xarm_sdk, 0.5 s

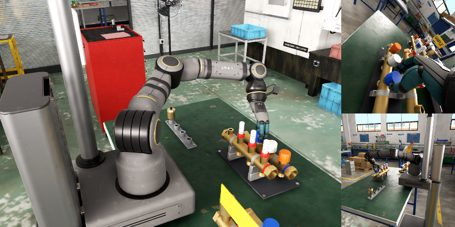R 500 59 102, 1 1 -100, -41 -91 -1, 27, tips 10 17 104, 20 56 105, 5 56 105. Base. Camera -75 -594 620, 32 83 -46, 93 -37 -4
arm.set_servo_cartesian([500.2, 59.0, 101.6, -179.5, -0.4, -24.5])
arm.set_gripper_position(286)
arm.move_thumb(10.2, 16.7, 104.4)
arm.move_index(19.7, 56.4, 104.7)
arm.move_middle(4.6, 56.4, 104.8)
base.move(0.0, 0.0, 0.0)

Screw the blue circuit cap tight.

arm.set_servo_cartesian([498.6, 60.0, 102.0, -180.2, 0.2, -36.1])
arm.set_gripper_position(238)
arm.move_thumb(11.4, 15.9, 104.3)
arm.move_index(21.1, 57.0, 105.1)
arm.move_middle(4.1, 56.9, 105.0)
